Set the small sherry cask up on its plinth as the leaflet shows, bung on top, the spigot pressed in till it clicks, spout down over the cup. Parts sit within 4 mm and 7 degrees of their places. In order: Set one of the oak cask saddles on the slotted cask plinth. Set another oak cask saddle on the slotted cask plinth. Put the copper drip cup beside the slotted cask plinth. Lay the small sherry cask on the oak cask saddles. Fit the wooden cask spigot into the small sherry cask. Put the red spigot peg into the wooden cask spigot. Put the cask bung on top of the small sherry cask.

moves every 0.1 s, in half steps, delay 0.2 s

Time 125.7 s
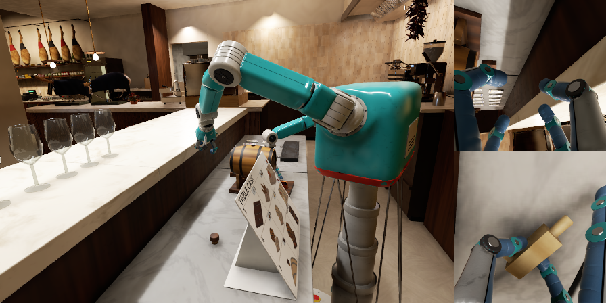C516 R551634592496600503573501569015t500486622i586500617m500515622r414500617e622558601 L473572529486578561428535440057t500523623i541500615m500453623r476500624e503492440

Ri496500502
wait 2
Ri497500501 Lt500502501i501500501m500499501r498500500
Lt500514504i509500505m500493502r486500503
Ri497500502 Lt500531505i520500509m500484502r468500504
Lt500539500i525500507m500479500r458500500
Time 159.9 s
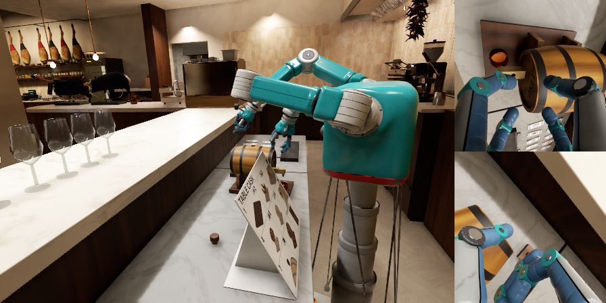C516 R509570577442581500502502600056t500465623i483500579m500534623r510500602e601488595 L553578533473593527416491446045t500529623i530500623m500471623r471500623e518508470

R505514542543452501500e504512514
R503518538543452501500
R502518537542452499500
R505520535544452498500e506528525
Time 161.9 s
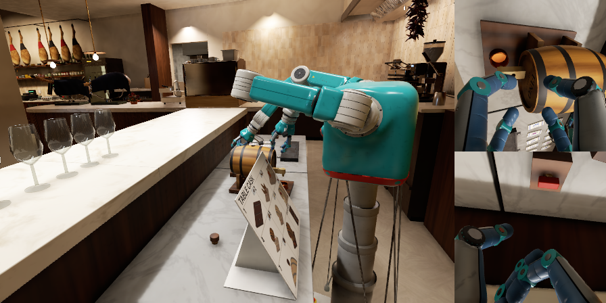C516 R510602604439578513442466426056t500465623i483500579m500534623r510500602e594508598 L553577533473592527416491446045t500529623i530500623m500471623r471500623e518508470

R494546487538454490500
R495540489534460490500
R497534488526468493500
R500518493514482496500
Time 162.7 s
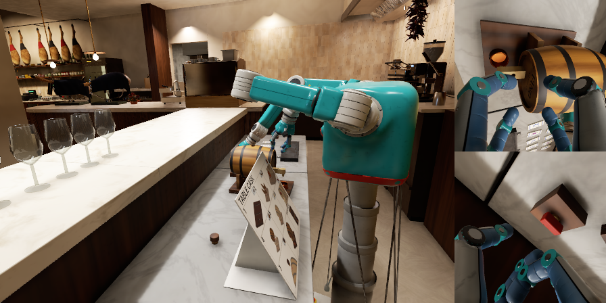C516 R509616601440579514478500403056t500465623i483500579m500534623r510500602e588518592 L553577533473592527416491446045t500529623i530500623m500471623r471500623e518508470

R502530489500498500500
R501544487499498498500
R502544492499498498500
R504538495
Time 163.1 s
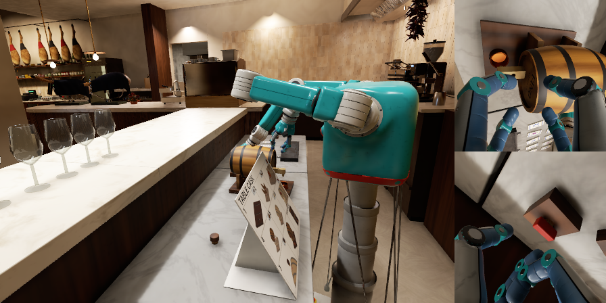C516 R509622599441580513478499402056t500465623i483500579m500534623r510500602e587523592 L553578533473593527416491446045t500529623i530500623m500471623r470500623e518508470

R503528498
R502514499
hold
hold
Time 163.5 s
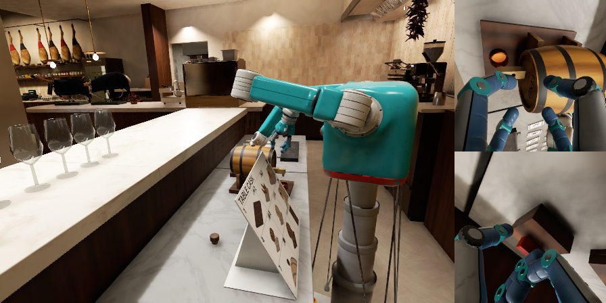C516 R509628599441580512479499402056t500465623i483500579m500534623r510500602e587529592 L553578533473593527416491446045t500529623i530500623m500471623r471500623e518509470

hold
Rt500509500m500491499
Rt500511500m500490500
Rm500490500
Rm500491500
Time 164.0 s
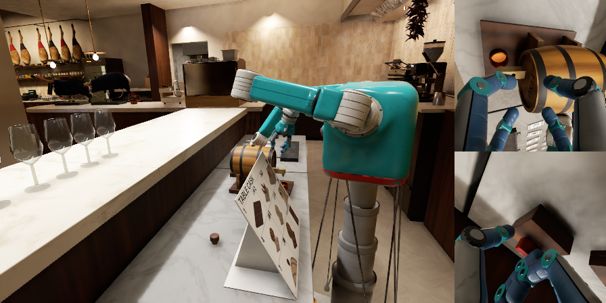C516 R509628599441580512479499402043t500472623i483500579m500529623r510500602e587529592 L553577533473593527416491446045t500529623i530500623m500471623r471500623e518508470

Rt500502500
hold
Rm500496499
Rt500502500m500495499
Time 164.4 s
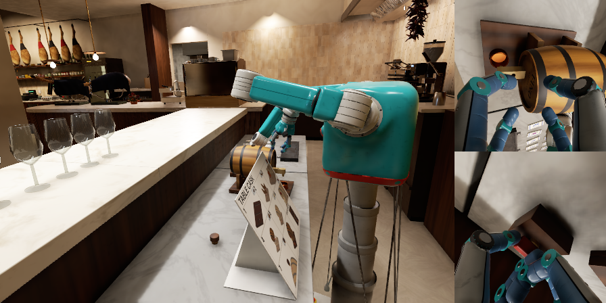C516 R509628599441580512479499402032t500476623i483500579m500522624r510500602e587529592 L553577533473592527416491446045t500529623i530500623m500471623r471500623e518508470

Rt500504499m500493498
Rt500505498m500493498
Rt500506497m500492497
Rt500507497
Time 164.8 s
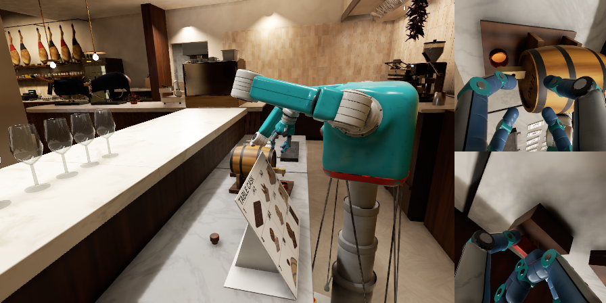C516 R509628599441580512479499402030t500477623i483500579m500521624r510500602e587529592 L553577533473593527416491446045t500529623i530500623m500471623r471500623e518508470

R502494499t500507496m500491496 L501494497
R504478500 L495480489
R508458502501504502500 L490464480
R522440505500510504500 L487450473
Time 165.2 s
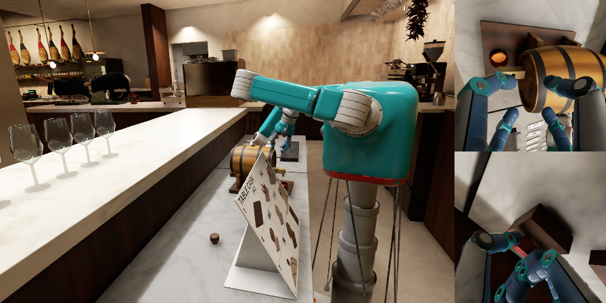C516 R509627599441580512479499402029t500478622i483500579m500521624r510500602e587528593 L553576532473593527416491446045t500529623i530500623m500471623r471500623e517507469

R540430507498518508500 L484444467
R559422507497528514500 L484448472
R571416500497534518500 L488458477
R576412485498536520500 L493474485
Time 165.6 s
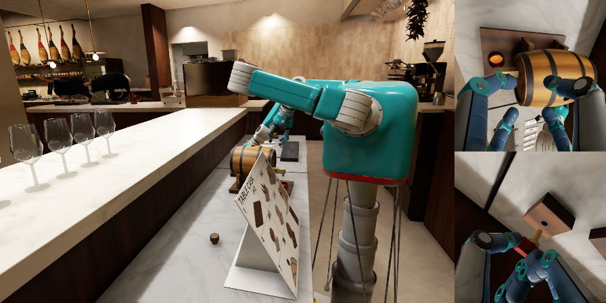C516 R517613601438576520466497406029t500478621i483500579m500521624r510500602e596517603 L549566526473592527416491446045t500529623i530500623m500471623r471500623e515501461

R574414467503536519500
R571418448508536512500
R570424434511532502500 L502498499
R571430426514524489500
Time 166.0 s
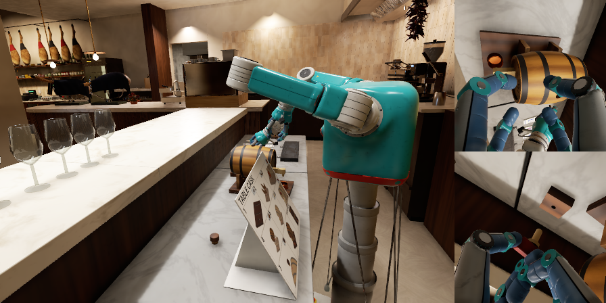C516 R532594595436567538443492418029t500478621i483500579m500521624r510500602e606506609 L548563524473593527416491446045t500529623i530500623m500471623r471500623e514500458

R574440422512514478500
R577452416512500474500
R576464411509486473500
R572474404507482474500
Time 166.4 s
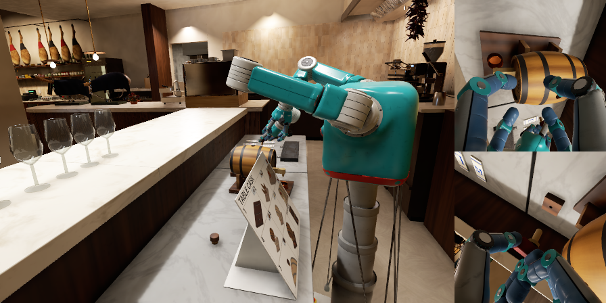C516 R548581579448569550436506424029t500478621i483500579m500521624r510500602e602493600 L548563524473593527416491446045t500529623i530500623m500471623r471500623e514499458

R565486401508484476500
R555506401507488481500
R542524409505488492500
R522544422498482511500
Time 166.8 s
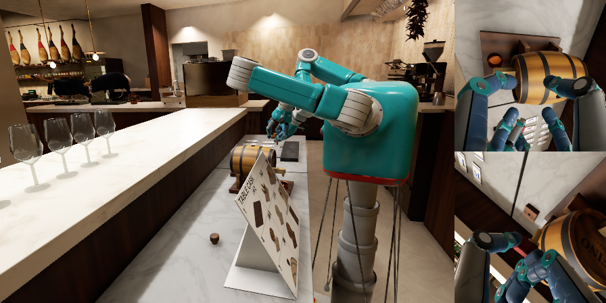C516 R563578559454574549447521418029t500478621i483500579m500521624r510500602e595488586 L548563524473593527416491446045t500529623i530500623m500471623r471500623e514499458

R504558436491478527500
R492562450488478534500
R482554464488478534500
R482542479490484525500
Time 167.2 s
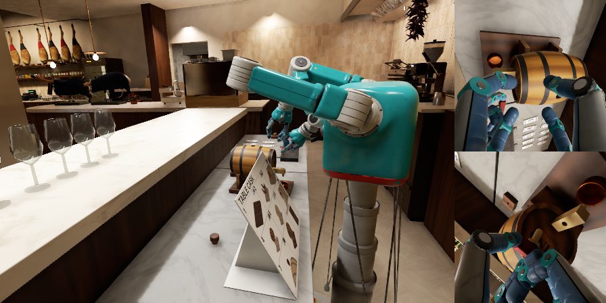C516 R564590545436568537457509410029t500478621i483500579m500521624r510500602e583501574 L548563524473593527416491446045t500529623i530500623m500471623r471500623e514499458

R485528491495492515500
R491514496499496506500
R496502498499498503500
R502498499
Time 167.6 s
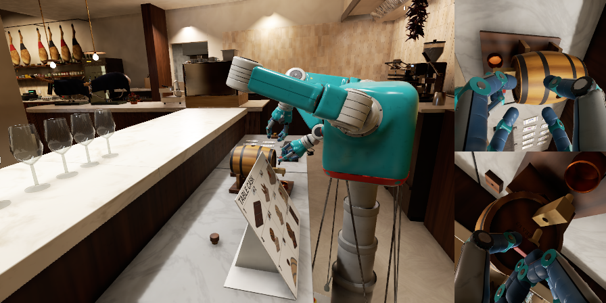C516 R561596541426561528464499407029t500478621i483500579m500521624r510500602e580510571 L548563524473593527416491446045t500529623i530500623m500471623r471500623e514499458

hold
R503498501
R503504505501494497500
R503512508500490496500
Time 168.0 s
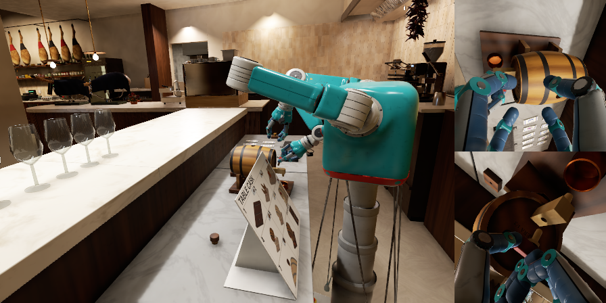C516 R561596541425560528464499407029t500478621i483500579m500521624r510500602e580510571 L548563524473593527416491446045t500529623i530500623m500471623r471500623e514499458

R502510506
R502506503
R502504499
hold
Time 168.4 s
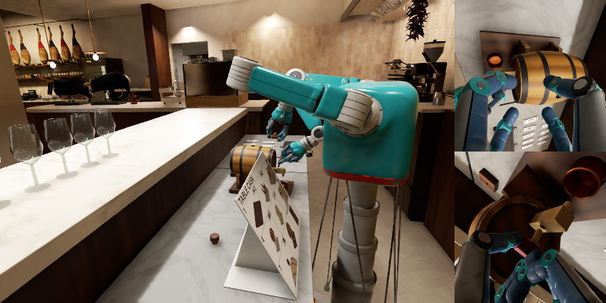C516 R561599543425562525468499405029t500478621i483500579m500521624r510500602e580511573 L548563524473593527416491446045t500529623i530500623m500471623r471500623e514499458

R502502499
R502502499
R503502498
R503500498501500497500
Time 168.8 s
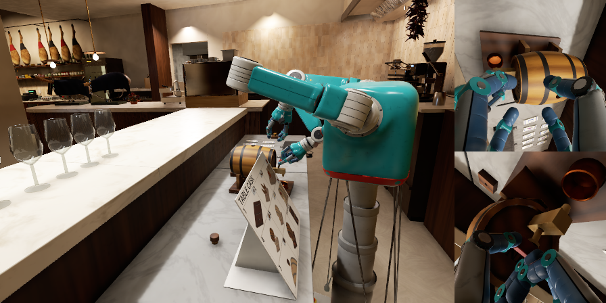C516 R561600542425562525468499405029t500478621i483500579m500521624r510500602e580512573 L548563524473593527416491446045t500529623i530500623m500471623r471500623e514499458

R498500501496500486500
R492498505490500478500
R493498504492500484500
R498498501497500492500
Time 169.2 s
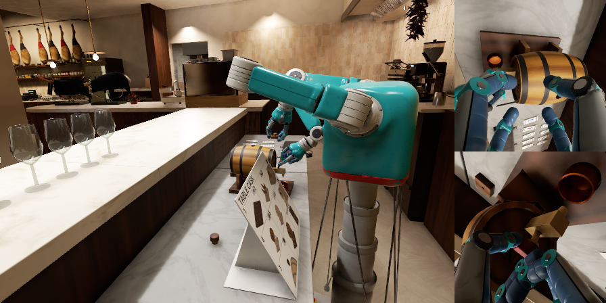C516 R560601543431569523468500405029t500478621i483500579m500521624r510500602e581508576 L548563524473593527416491446045t500529623i530500623m500471623r471500623e514499458

hold
R502498499500500500500
R500498500498500497500
R495500503494502475500
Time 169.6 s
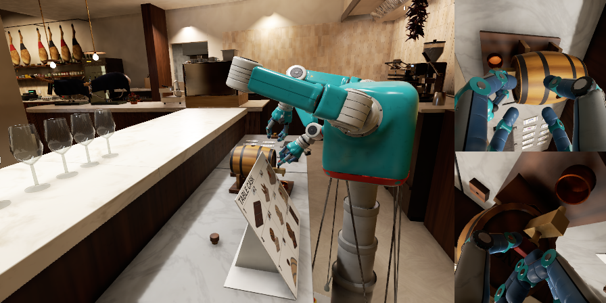C516 R560601543434572522468499405029t500478621i483500579m500521624r510500602e582507577 L548563524473593527416491446045t500529623i530500623m500471623r471500623e514499458

R486500504490504459500
R488504500491502470500
R497510499495502489500
R502514499
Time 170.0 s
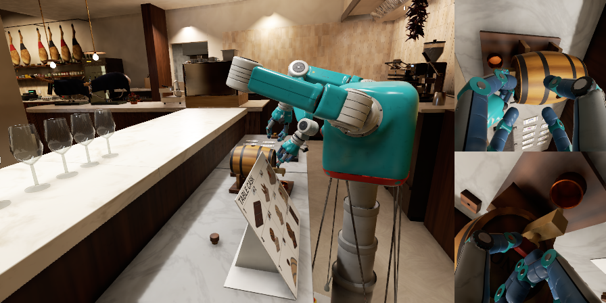C516 R558602543450584519467501406029t500478621i483500579m500521624r510500602e585500580 L548563524473592527416491446045t500529623i530500623m500471623r471500623e514499458

R502514499
R502508499
hold
hold
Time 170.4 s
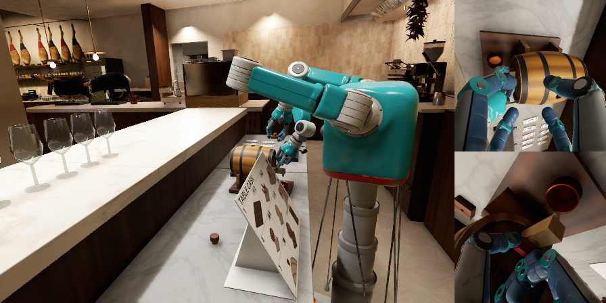C516 R558605543451585519466501406029t500478621i483500579m500521623r510500602e585503580 L548563524473593527416491446045t500529623i530500623m500471623r470500623e514499458

Rt500489500m500509499
Rt500484499m500507498
Rt500483499m500507498
Rt500496501m500509500
Rt500504502m500505502
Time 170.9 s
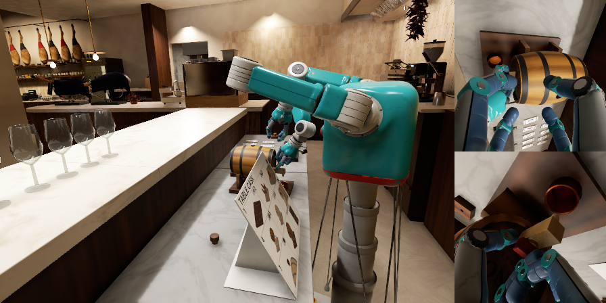C516 R558605543451585519466501406046t500467621i483500579m500526622r510500602e584503580 L548563524473593527416491446045t500529623i530500623m500471623r471500623e514499458

Rt500506502
Rm500500501
hold
hold
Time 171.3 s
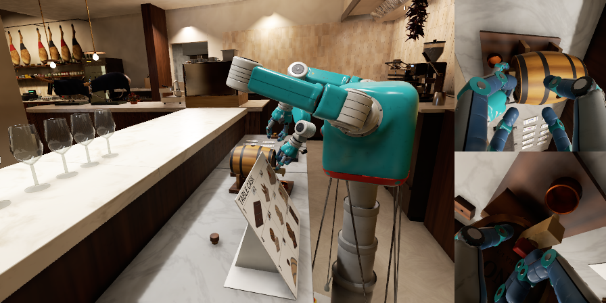C516 R558605543451585519466501406050t500468623i483500579m500532623r510500602e584503580 L548563524473593527416491446045t500529623i530500623m500471623r471500623e514499458

hold
R508484497 L475484480500492496500t500507500i507500500m500493500r493500500
R515472493 L446472461501482490500
R518462491 L423468442503476486500
R520460490 L411470435502470485500
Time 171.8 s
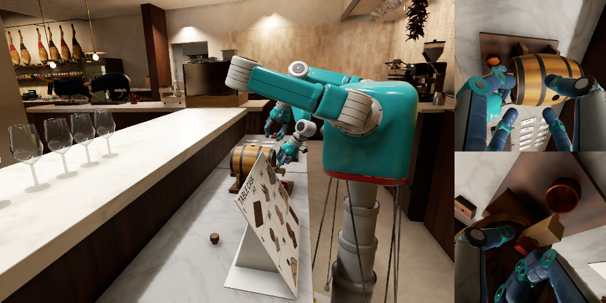C516 R560603543451585519466501406050t500468623i483500579m500532623r510500602e585501580 L543560520475593525420494441055t500535623i534500623m500466623r466500623e512499451

R521462492 L405476433500466481500e489504386
R517468494 L404488431500464481500e497508391
R508480495 L403504429500460481500e500518400
R503492498 L403518426500458481500e505524414
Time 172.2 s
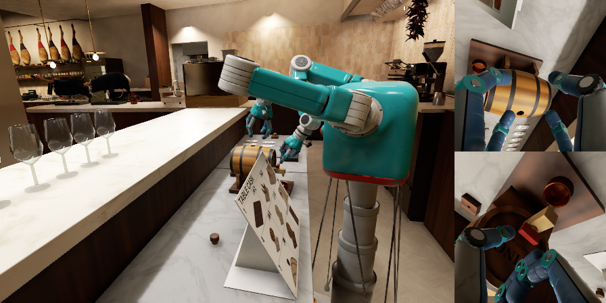C516 R564595542451585519466501406050t500468623i483500579m500532623r510500602e588494579 L523555506482596521436505423059t500536623i537500623m500464623r464500623e509500426

L408532426498458482500e507526422
L414542424498458485500e510524434
R502498499 L424552425498458485500
L430560424497458488500
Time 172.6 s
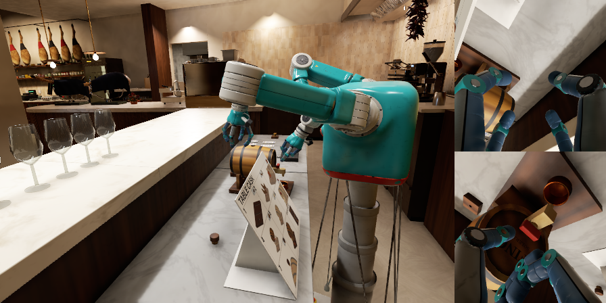C516 R564594541451585519466502406050t500468623i483500579m500532623r510500602e588494579 L503562490490598516465512407059t500536623i537500623m500464623r464500623e511506409

L437568419495458489500
L444572419495458489500
L454578420496460490500
L465584423495462492500
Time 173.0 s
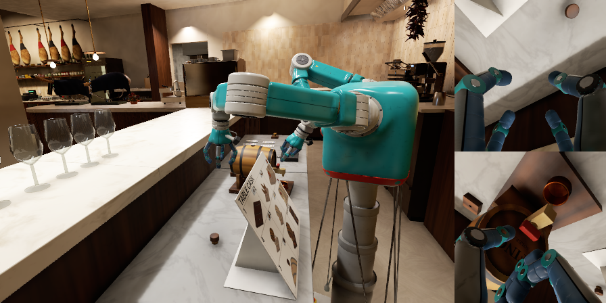C516 R564594541451585519466502406050t500468623i483500579m500532623r510500602e588493579 L489577473495599511497511401059t500536623i537500623m500464623r464500623e513512399

L475592428493464493500
L482598431492464495500e503528486
L494600438492466498500
L502596444492470498500
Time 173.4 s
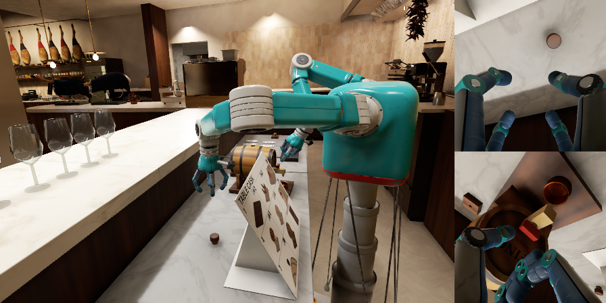C516 R564594541451585519466502406050t500468623i483500579m500532623r510500602e588494579 L482598457499600506525506403059t500536623i537500623m500464623r464500623e514519394

L508588452493474497500
L509572466494478499500
L507540481497488499500
hold
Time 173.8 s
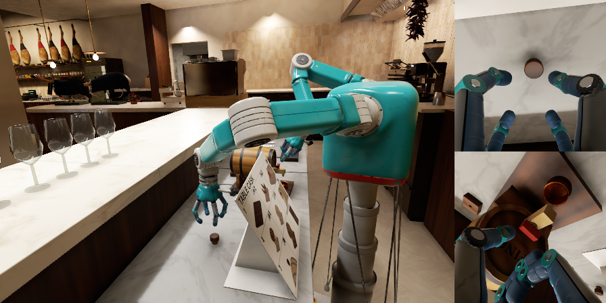C516 R564594541451585519466502406050t500468623i483500579m500532623r510500602e588494579 L483618446500600500545500411059t500536623i537500623m500464623r464500623e514527393

L500496500
hold
hold
hold
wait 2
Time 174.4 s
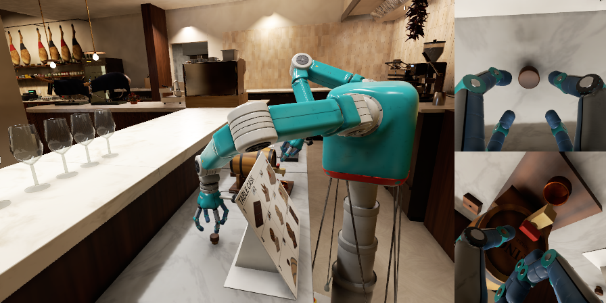C516 R564594541451585519466502406050t500468623i483500579m500532623r510500602e588494579 L483618446500600500545500411059t500536623i537500623m500464623r464500623e514527393

L500496500
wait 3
L506512501t500495500i496500500m500504500r505500500
L508528502
L507540503t500495500i496500500m500504500r505500500
L506544501t500499500i499500500m500501500r501500500
